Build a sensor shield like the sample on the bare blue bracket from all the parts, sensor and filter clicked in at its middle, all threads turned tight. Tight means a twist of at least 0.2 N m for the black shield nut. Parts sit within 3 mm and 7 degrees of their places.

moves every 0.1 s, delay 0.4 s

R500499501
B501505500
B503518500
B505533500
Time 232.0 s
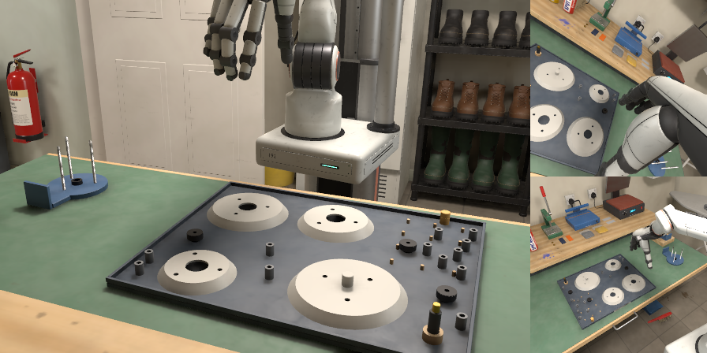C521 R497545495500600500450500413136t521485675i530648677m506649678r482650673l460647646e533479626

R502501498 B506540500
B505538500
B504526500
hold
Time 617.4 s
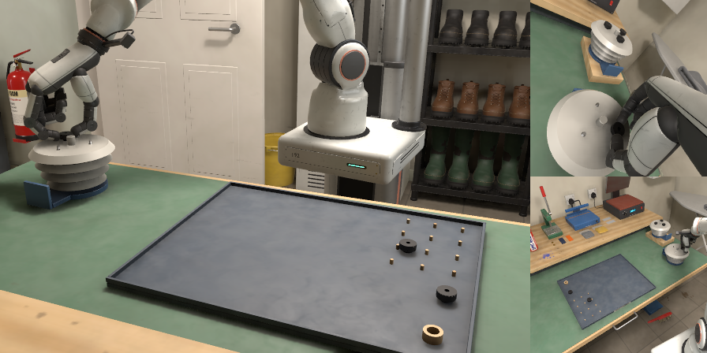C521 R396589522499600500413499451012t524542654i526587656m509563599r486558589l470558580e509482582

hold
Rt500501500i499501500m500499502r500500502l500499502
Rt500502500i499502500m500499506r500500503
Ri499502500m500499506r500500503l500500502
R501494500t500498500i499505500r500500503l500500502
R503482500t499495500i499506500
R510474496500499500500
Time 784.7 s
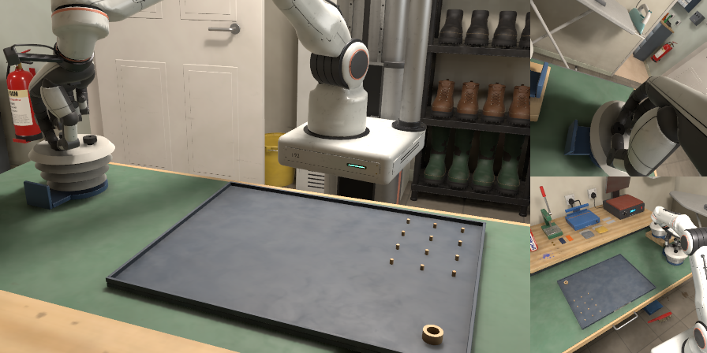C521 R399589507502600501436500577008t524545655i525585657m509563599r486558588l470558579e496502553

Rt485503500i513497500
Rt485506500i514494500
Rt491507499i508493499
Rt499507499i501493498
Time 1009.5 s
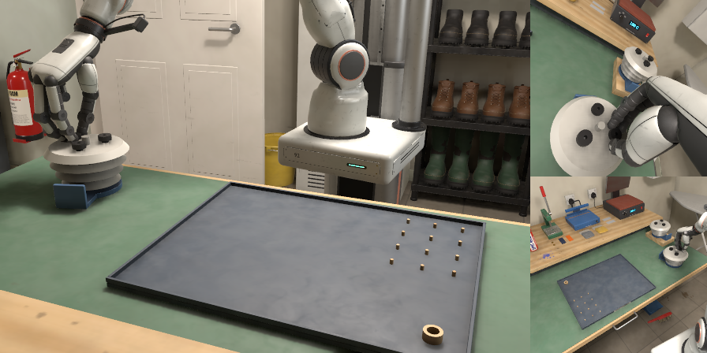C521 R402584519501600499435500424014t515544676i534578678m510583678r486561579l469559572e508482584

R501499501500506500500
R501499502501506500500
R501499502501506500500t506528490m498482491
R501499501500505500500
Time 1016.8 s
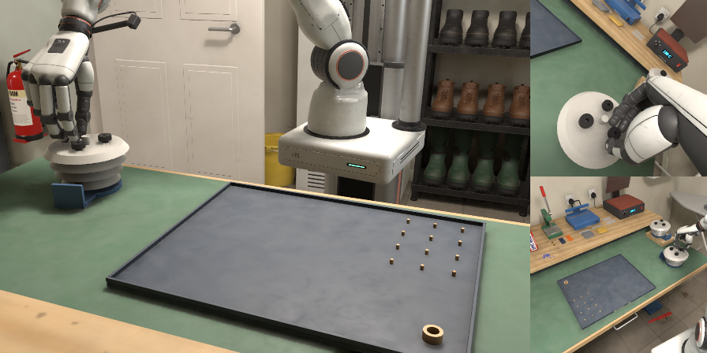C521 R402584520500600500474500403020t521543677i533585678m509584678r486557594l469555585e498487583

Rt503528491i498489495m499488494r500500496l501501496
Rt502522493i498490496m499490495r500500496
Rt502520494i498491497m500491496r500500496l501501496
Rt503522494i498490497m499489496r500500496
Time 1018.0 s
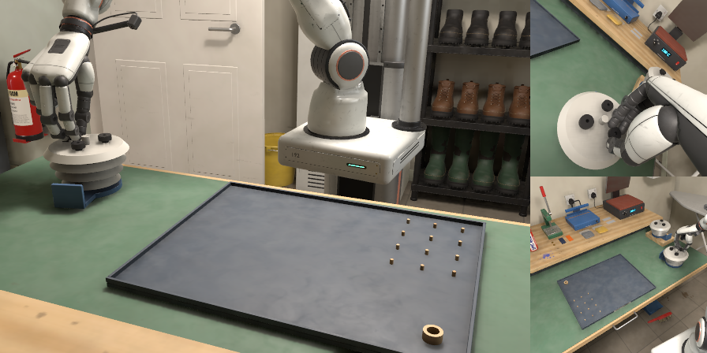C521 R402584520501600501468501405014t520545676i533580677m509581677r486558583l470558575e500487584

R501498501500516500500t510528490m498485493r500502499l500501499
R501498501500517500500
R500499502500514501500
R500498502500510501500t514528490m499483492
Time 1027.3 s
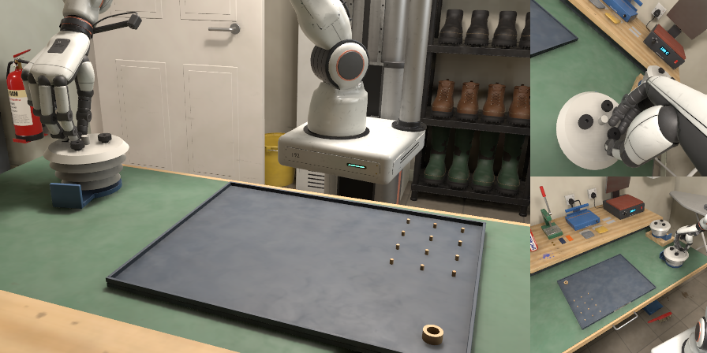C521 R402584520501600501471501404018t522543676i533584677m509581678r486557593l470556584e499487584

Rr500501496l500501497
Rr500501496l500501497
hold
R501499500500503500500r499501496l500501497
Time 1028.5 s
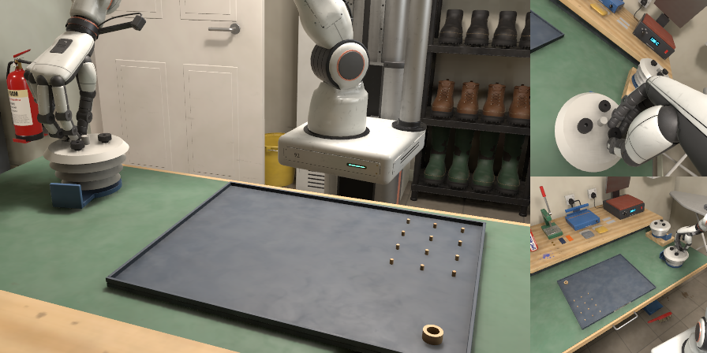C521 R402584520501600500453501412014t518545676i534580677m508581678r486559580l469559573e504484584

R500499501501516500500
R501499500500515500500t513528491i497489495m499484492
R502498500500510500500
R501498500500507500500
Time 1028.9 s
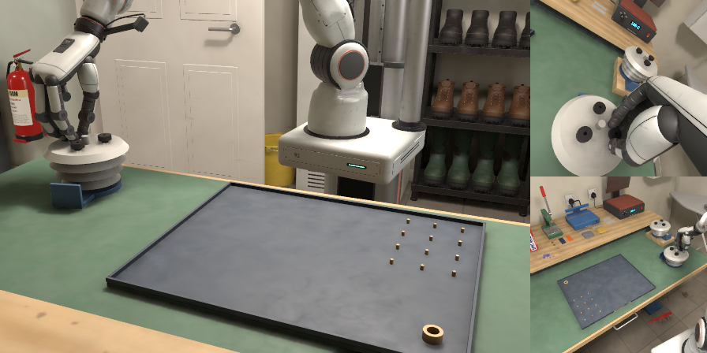C521 R402584520501600499434500425014t515545675i534580677m509583678r486560580l469560572e509482584

R501498500500506500500t514527491i496487495m500486494
R501498500500505500500
R501498500500505500500
R501499500500507500500
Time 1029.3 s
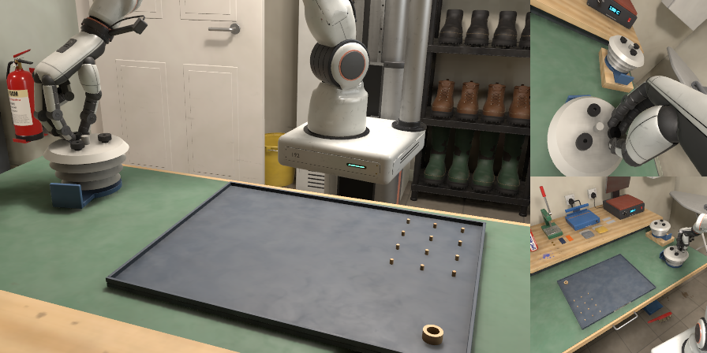C521 R402584521502600499421501439012t516546675i534581677m508580677r486560580l469560572e512481584

R501499500500512500500t515527490
R501499501500513500500
R501499501500510500500
R501499501500508500500
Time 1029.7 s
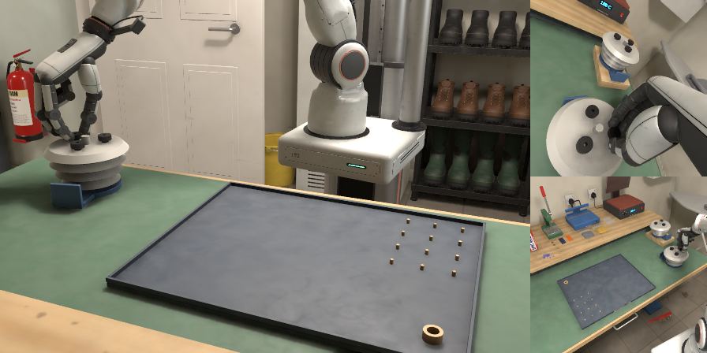C521 R402584520502600498417501445013t519546676i533581677m508580678r486560580l469560572e513480584

R501499501500507500500
R501499501500498500500
hold
hold
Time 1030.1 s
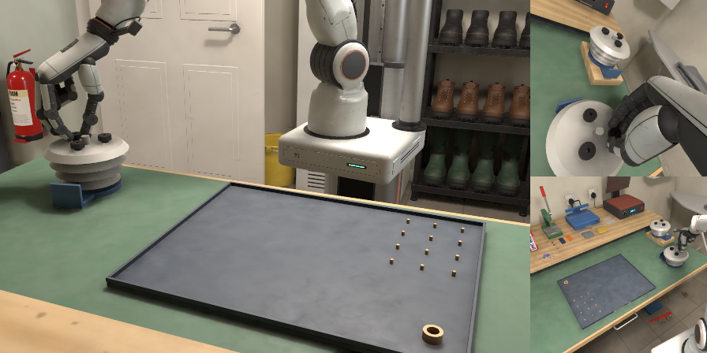C521 R402584520501600498409500458013t520546676i533580677m508581678r486560580l469560572e514480583

hold
hold
Rt507519495i498491497m500489495
Rt502506499i499497499m500497499
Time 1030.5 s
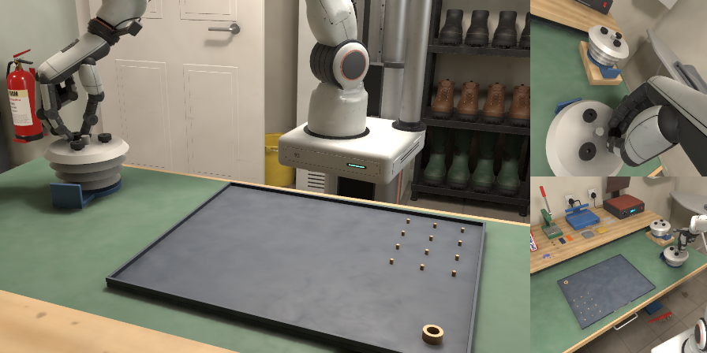C521 R402584520501600498410500457013t521546676i533580677m508581678r486560580l469560572e514480584

Rt500499500i500501500m500501500
Rt500499500i500501500m500501500
Rt501498500i500502500m500502500
R501499501500501500500t501498500i500502500m500502500
Rt501494500i500508500m500508500r500499502l500499502
Rt501494500i500511500m500512499r500499505l501498505
R500499500t500497500i500510500r500498505l502495506
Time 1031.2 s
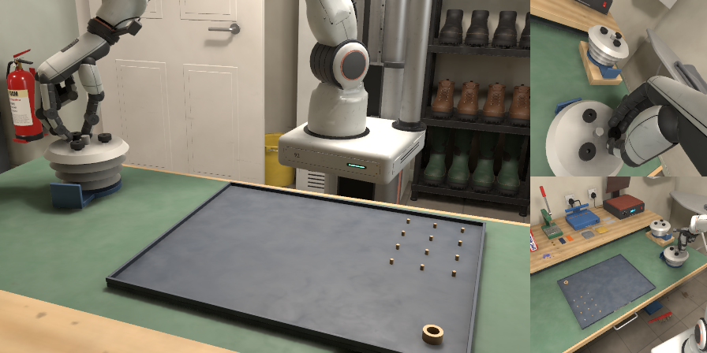C521 R402584520501600498410500457018t520543676i534583678m508583678r486560580l469560572e514480584

Rt500501500i500504500m500504500r500498509l500499505
Rl500500505
Rr500500505l500500504
R501498501500499500500m501499500r500500503l501500502
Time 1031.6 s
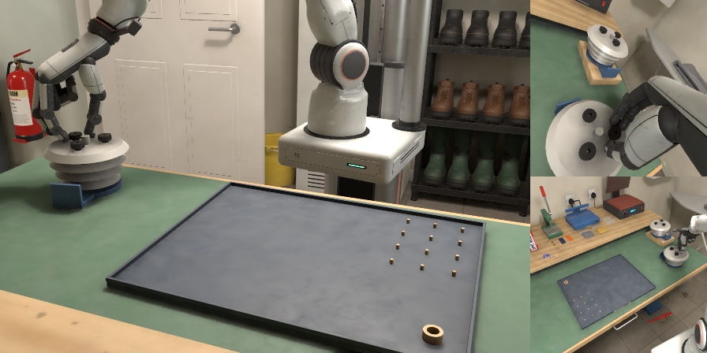C521 R402584520501600498409500458035t521538676i534594678m508594677r486559584l469557576e514480583

R501498501500493500500r500500503l500500502
R501499500500486500500l500500502
R500500500500482500500
R500500500500480500500
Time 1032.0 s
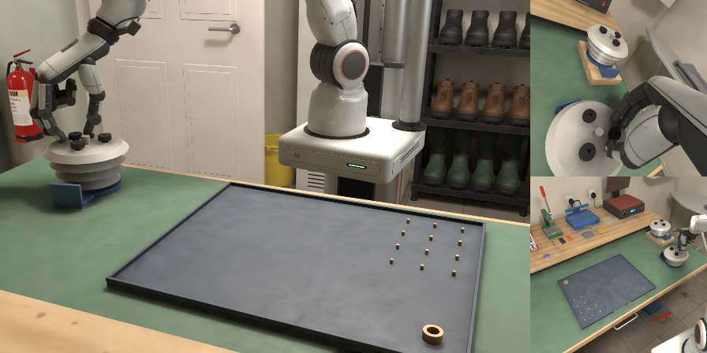C521 R402584520502600498409501457033t521539676i534594678m509594678r486558591l469556582e514480583

R501499501500478501500l501499501
R501499500500476500500
R501499500499474500500
R500500500499474500500
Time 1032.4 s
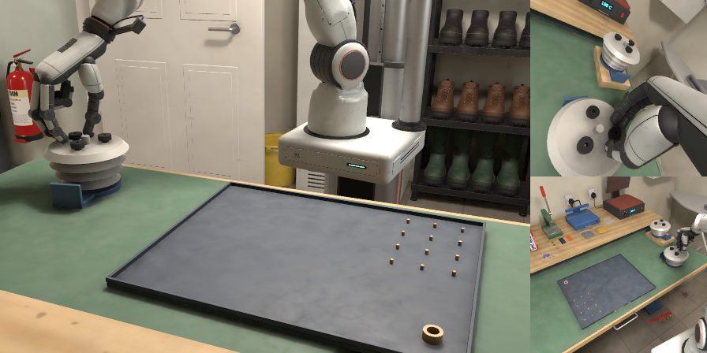C521 R402584520502600499423501437033t521539676i534594678m509594678r486558593l469556583e511481584

R500500501499476500500
R501500500500480499500
R501500501500487499500
hold
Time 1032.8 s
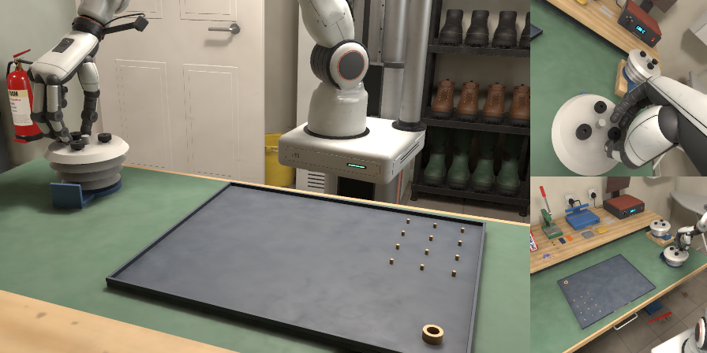C521 R402584520500600500452500412033t521539676i534594678m509594678r486557594l470555584e504484584

Rt500499500i500501500
Rt500503500i500499500m499498500r500500499l500500499
Rt501507499i500497500m499496499r500500496l501500496
R501499500500499500500t501509498i499496499m500495498l501501496
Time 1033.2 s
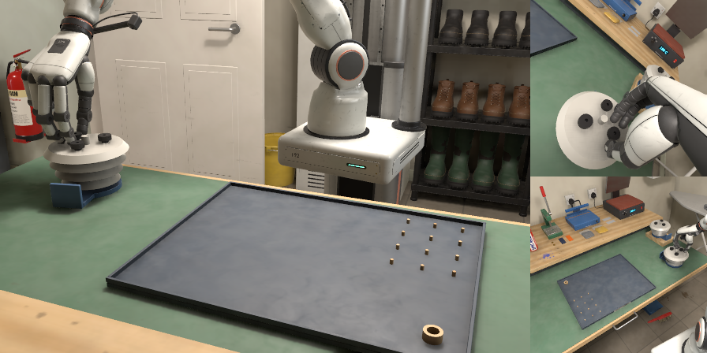C521 R401584520500600500470501404033t521540676i534594678m509594678r486557594l470555584e499487584

Rt500499500i500499500m500498500r500500502l500500502
R502499500t500496501i500497501m500497501
Ri501498501
Ri500496501m500496501
Rt500499500i500494500m500495500
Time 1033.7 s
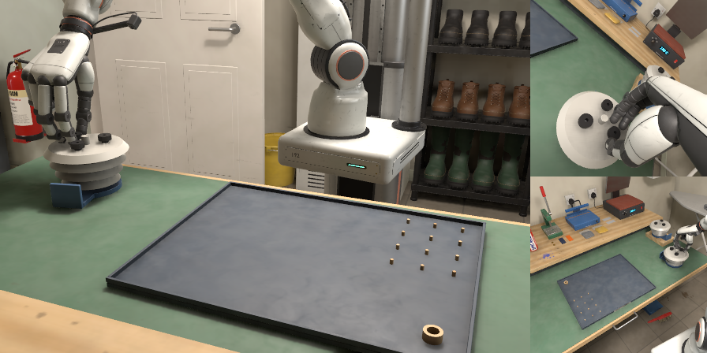C521 R401584520501600500471501404025t522544675i533591677m509590676r486557590l470556581e499487584

Ri500494500m500495500
Ri500493499m500494499
Ri500500499m500495500
Rt500501500i500499500m500499500
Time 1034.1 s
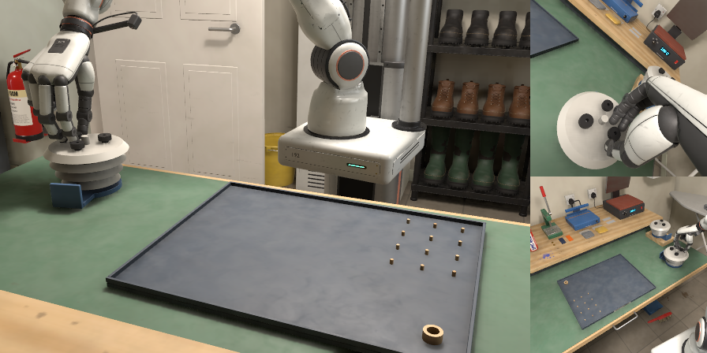C521 R402584520501600500471500404026t522540677i534589679m509587678r486557594l469555585e499487584

Rt501511498i499495499m500496498r500500498l501500498
Rt502522494i498489497m500491495r500500496l501501496
Rt502529491i497485495m499487493r500500496
Rt502526491r500500496l501501496
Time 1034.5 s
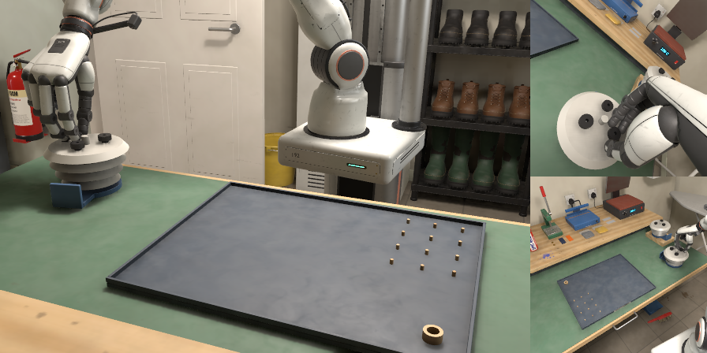C521 R402584520501600500471500404021t522540676i534583678m509581678r486557594l469555585e499487584

Rt503527492i497485495m499486494r500500496l501501497
Rt503527491r500500496l501501497
Rr499501496l500501497
Rr499501496l500501497
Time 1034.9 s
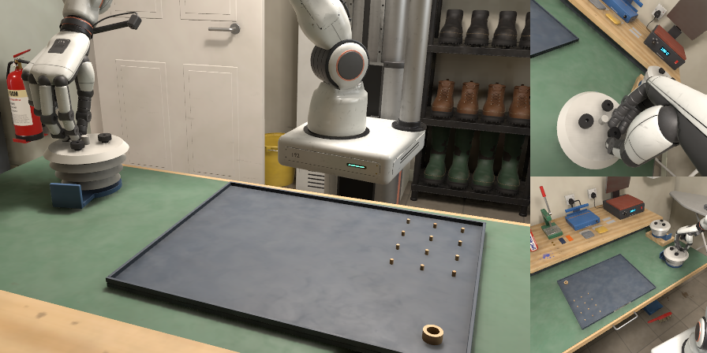C521 R402584520501600500471500404014t521545676i533581678m509580677r486557590l470556581e499487584

hold
Rr500501496l500501497
hold
hold
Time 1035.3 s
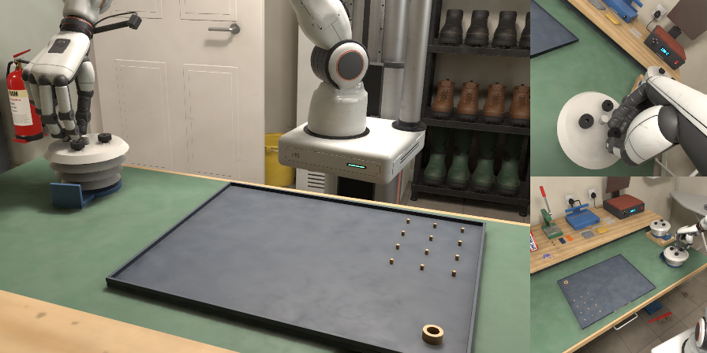C521 R402584520501600500471500404014t521545676i533580678m509580678r486558586l470558577e499487584

Rr500502498l500501498
hold
hold
R501499501500504500500
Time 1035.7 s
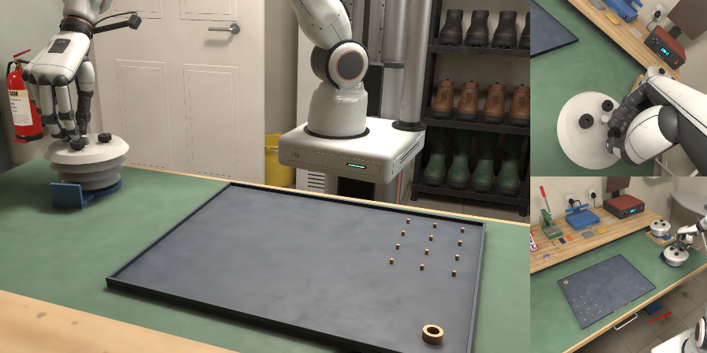C521 R402584520501600500471500404014t521545676i533580678m509580678r486559581l469559573e499487584

R501499501500511500500
R501499501500515500500
R500499501500516501500
R500499501500516501500
R500499501501516500500t508527491m499485493r499501499
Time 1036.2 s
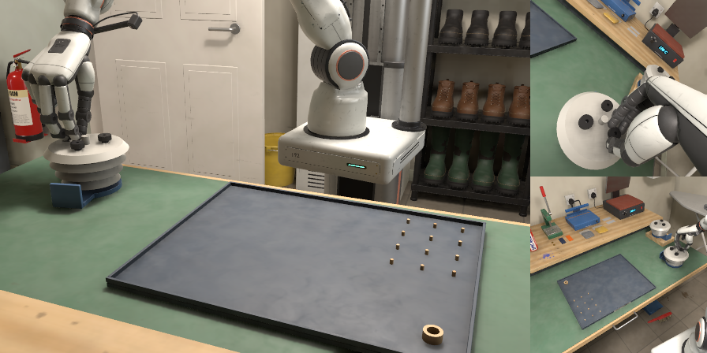C521 R402584520501600500464500407014t520545676i533580678m509580678r486560580l469560572e501486584

R500499501501516500500
R501499500500516500500
R501499501500517501500t512528491i498488495m498484492
R501499501501517501500
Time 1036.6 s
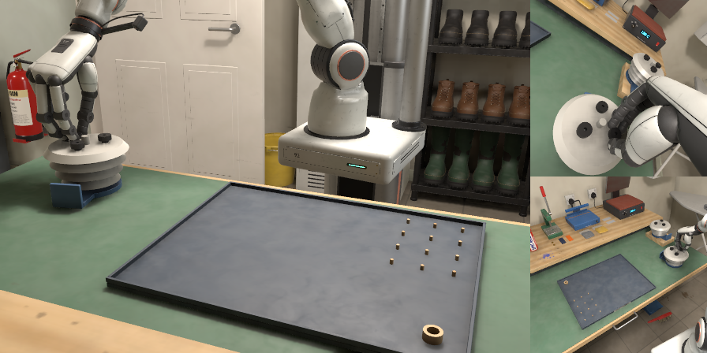C521 R402584520502600500443501418014t516545676i533580678m509582678r486561580l469560572e506483584

R501499501501514500500t514528491m498483492
R501498500500509500500
R501498499500506500500
R502498499500506500500t515527491i496487495m500486494
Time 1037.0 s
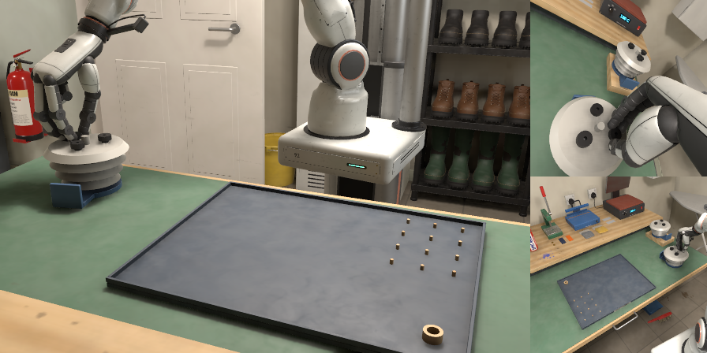C521 R402584520501600499425500434014t515545675i534578677m508582678r485561579l469560572e511481584

R502499500500506500500
R501499500500505500500
R501499500500508500500
R501499500500513500500
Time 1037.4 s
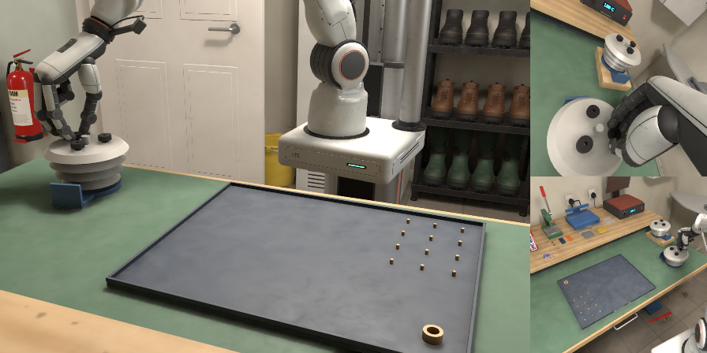C521 R402584520502600499418500443012t519545676i534578677m508580678r485561579l469560572e512480584

R501499500500513500500
R501499501500510500500
R501499501501507500500m500484492
R501499501501506500500
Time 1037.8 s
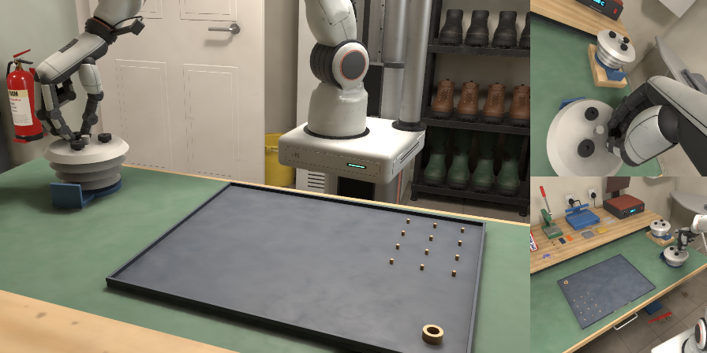C521 R402584520501600498412500453013t521545676i534578677m508581678r485561579l469560572e514480584

R501499501500506499500
R501499501500500500500
Rt512527491i497489495m499482491
hold
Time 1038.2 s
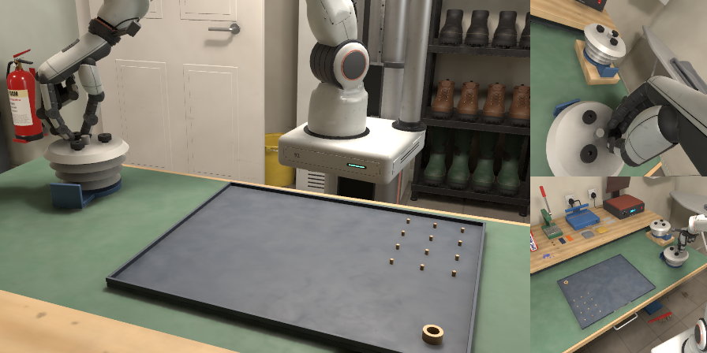C521 R402584520501600498407500463013t520545676i534578677m509582678r485561579l469560572e515480583

hold
hold
Rt510522493i497490496m498484492
Rt504510497i499496498m499493497
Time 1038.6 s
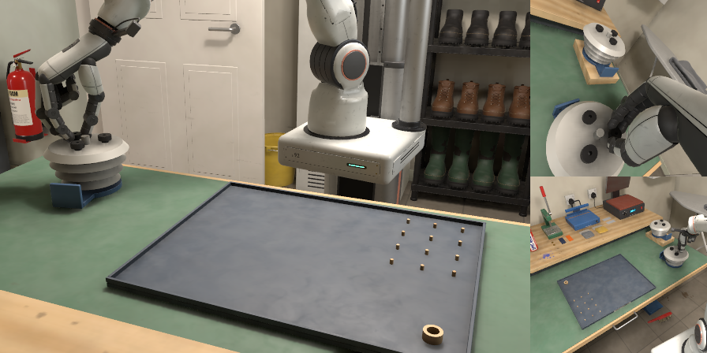C521 R402584520501600498407500462013t520545676i534578677m509582678r485561579l469560572e515480583

Rt500499500i500501500m501500500
Rm501501500
Rt501498500i500502500m500502500
R501499500500500500500t501498500i500502500m500502500
Rt501496500i500505500m500505500r500500501l500500501
Rt501493500i501513500m500511499r500499502l500499502
Rt501495500i499513500m499511499r500497509l501497507
Rt501499501i499508501m499505500r500498506l502496509
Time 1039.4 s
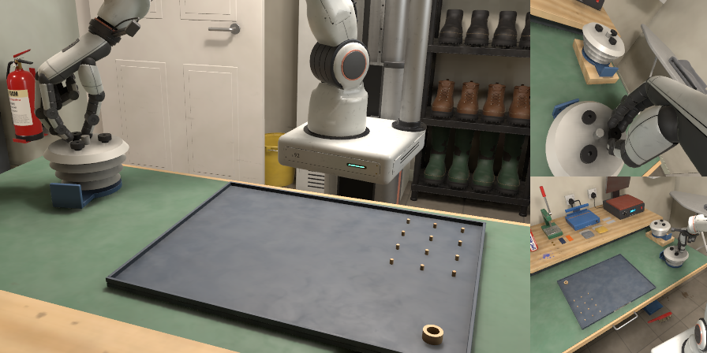C521 R402584520501600498407500463018t519543676i534581677m509585679r485561579l469560572e515480583

Rt501502501r501496506l501498505
Rm500498500r500499507l500500502
R501498501i500499500l500500502
R501498501500494500500
